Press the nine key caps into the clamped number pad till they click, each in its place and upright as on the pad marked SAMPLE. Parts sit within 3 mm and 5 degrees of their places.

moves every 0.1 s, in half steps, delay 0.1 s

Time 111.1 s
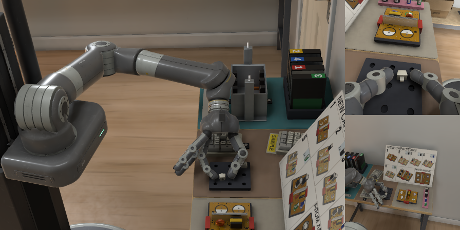C539 R511786540498557418400498502027t500472676i530624658m500523678r470621660e423749637

hold
Rr500503497
hold
hold
hold
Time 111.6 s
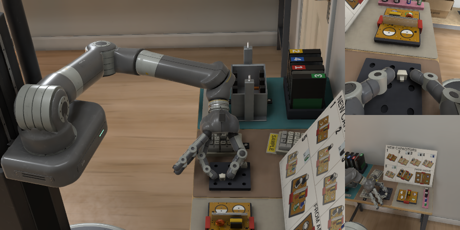C539 R511786540498557418400498502025t500475676i530625657m500523678r470625657e423749637

hold
hold
hold
hold
hold
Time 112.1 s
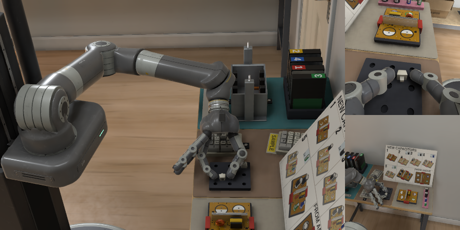C539 R511786540498557418400498502025t500475676i530625657m500523678r470625657e423749637

hold
hold
hold
hold
hold
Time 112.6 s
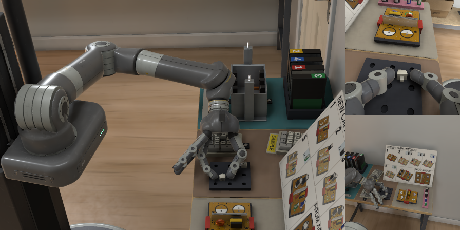C539 R511786540498557418400498502025t500475676i530625657m500523678r470625657e423749637

hold
hold
R500492500
R499484498502500499500
R499480498511500500500
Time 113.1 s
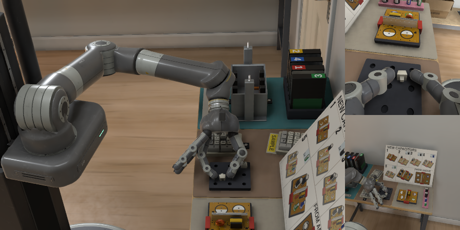C539 R511785540498558418400498502025t500475676i530625657m500523678r470625657e423748638

R499482498522500501500
R500484494536500500500
R499488492551500498500e548382493
R498490490561500499500e566388476
R498492488566500499500e577406461
